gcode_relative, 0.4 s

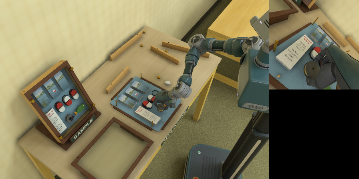R 458 -18 58, -1 0 -100, 98 -18 -1, 27, tips 15 17 124, 15 73 125, 6 45 62, -10 42 56, -22 41 51. Base. Camera 373 899 1326, 16 -61 -77, -97 -26 0

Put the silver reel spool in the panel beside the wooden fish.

G91 G1 X-2.5 Y0.6 Z-6.8 A0.5 B0.2 C0.0 S11.3
